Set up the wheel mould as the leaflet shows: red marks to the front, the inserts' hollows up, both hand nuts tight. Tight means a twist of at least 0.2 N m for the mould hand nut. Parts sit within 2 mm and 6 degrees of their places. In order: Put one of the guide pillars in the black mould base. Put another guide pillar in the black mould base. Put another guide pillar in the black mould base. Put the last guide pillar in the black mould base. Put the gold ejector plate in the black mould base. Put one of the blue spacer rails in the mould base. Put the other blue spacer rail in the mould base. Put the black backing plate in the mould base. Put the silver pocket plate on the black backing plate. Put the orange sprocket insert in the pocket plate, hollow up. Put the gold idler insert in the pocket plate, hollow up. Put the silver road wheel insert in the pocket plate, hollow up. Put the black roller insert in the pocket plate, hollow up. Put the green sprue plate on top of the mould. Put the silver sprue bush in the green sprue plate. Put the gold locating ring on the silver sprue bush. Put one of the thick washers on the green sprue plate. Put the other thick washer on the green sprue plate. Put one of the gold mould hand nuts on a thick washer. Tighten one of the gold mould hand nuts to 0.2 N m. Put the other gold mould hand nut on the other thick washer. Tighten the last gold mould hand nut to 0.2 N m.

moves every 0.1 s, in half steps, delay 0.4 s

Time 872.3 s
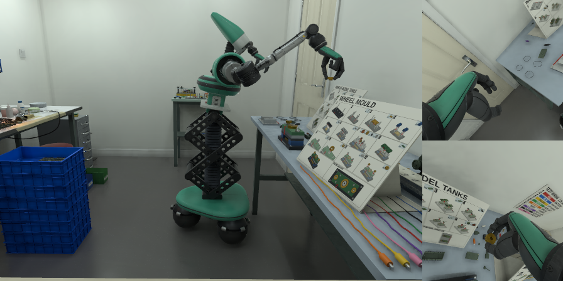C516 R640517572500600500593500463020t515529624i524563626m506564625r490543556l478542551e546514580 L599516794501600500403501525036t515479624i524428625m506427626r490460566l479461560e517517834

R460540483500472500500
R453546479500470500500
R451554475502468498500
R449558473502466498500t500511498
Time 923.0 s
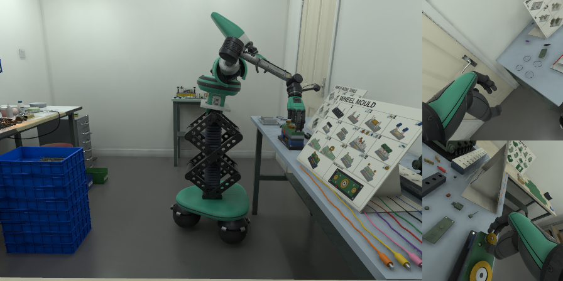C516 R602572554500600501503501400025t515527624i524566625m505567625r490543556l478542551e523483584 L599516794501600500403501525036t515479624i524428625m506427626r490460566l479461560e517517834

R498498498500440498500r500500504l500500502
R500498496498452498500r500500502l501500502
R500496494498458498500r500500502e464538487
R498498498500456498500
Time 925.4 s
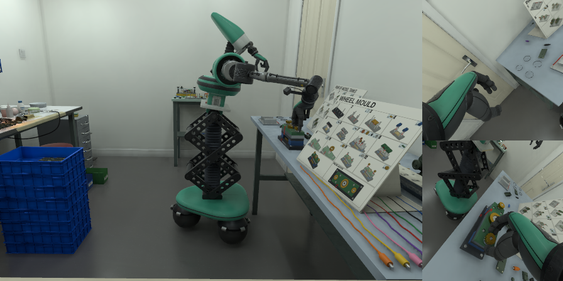C516 R602572554500600501498499600032t515523624i524570625m506570625r490541566l478539559e542514579 L599516794501600500403501525036t515479624i524428625m506427626r490460566l479461560e517517834

Rt500505500i500495500
R500500500500506500500t500501500i500499500m499500500
R500498500500528500500t501509498i499496499m500497499r500500499l501500499
R500498502500554500500t502522493i498490497m500491497r500500497l501500498
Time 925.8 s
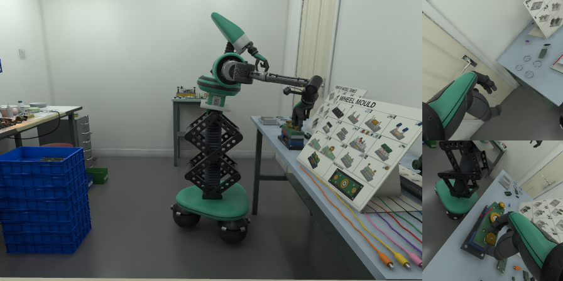C516 R602572554500600500499500600026t515526624i524567626m506567625r490541566l478539559e542513579 L599516794501600500403501525036t515479624i524428625m506427626r490460566l479461560e517517834

R498500500500580500500t504533486i498484494m500485493l501500497
R500498502502600500500m499487494r500500497
R500498502502608500500t505531488i498484495m499487495r500500497l501500497
R500498504502610500500t505529489i497486495e396466517
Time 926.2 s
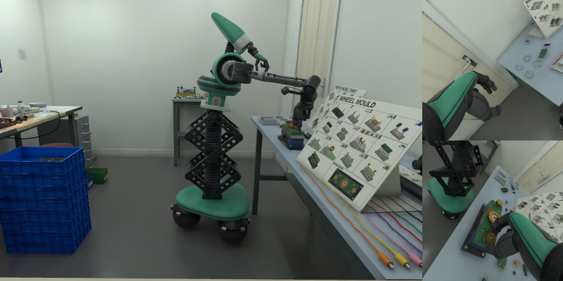C516 R602572554499600500520500598020t514529624i523564625m506564624r490541565l479539558e536512578 L599516794501600500403500525036t515479624i524428625m506427626r490460566l479461560e517517834

R500498504502612498500t505527490i497487496m500489496r500500497l500501498
R500498502500608498500t506523492i497490496m500491496r500501497l500500498
R500498502500594500500t506519494i498492497m500493497l500500498
R500498502500578500500t506515496i499493498m500494498r500501497l500501498
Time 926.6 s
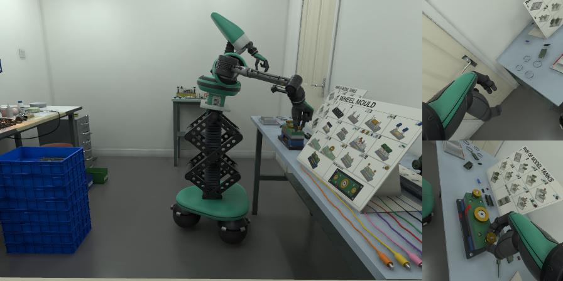C516 R602572554498600500582501557018t513530624i525562625m506563624r490540561l479539555e516505580 L599516794501600500403501525036t515479624i524428625m506427626r490460566l479461560e517517834

R502498502500570498500t505513496
R502498502500560498500t504514496r500501498l500501499
R502498502500550500500t503515496i498491498l500501499
R502498502500546500500t503516495i498491497r500501499e557424525
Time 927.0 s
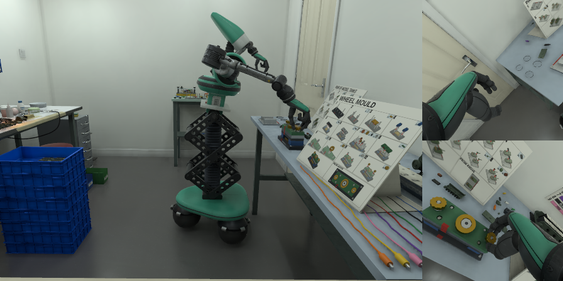C516 R602572554499600501600501490019t514530624i524564625m506564624r490541558l479540553e506492585 L599516794501600500403501525036t515479624i524428625m506427626r490460566l479461560e517517834

R502500504500544500500t503514496i498492498r500501499e540454517
R502500504500544500500t504512497i498493498m499495498e506498500
R502500504502566500500t505513497e488534482
R502500502502592500500t505515496i499492498m500494498
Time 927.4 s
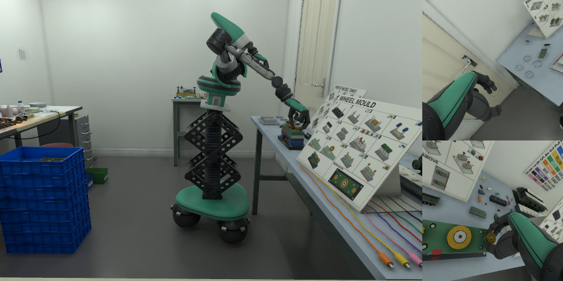C516 R602572554499600501588501452019t515529624i524564625m506564625r490542557l478541551e515475590 L599516794501600500403501525036t515479624i524428625m506427626r490460566l479461560e517517834

R502500500500608500500t505516495i499491497m500493497
R502500502500610502500t504516495
R504500502500600502500
R502500500500584502500
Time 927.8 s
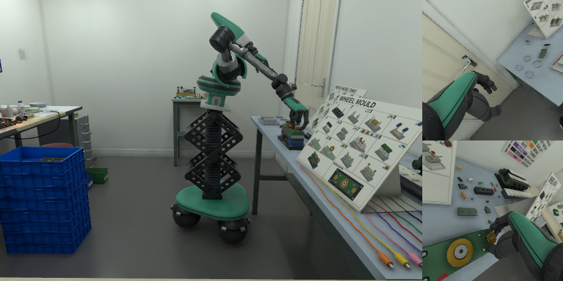C516 R602572554500600502555501416019t515529624i524564625m506564625r490543556l478541551e516478588 L599516794501600500403501525036t515479624i524428625m506427626r490460566l479461560e517517834

R500498502500554502500
Rt504518494i498491497
Rm500493497
Ri498490497
